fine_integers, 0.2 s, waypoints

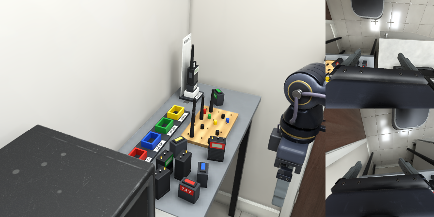R 337 -467 244, 0 0 -100, 0 100 0, 110. L 393 204 290, 0 0 -100, 0 100 0, 110. Base. Camera 385 757 763, 41 -75 -52, -88 -48 1
33674,-46683,24365,-2,31410,-8,11000,39328,20445,29007,0,31416,1,11000,0,0,0

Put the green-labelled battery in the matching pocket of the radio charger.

33786,-46730,24300,-1,31427,6,11000,39457,20389,28976,0,31428,8,11000,2102,-873,29
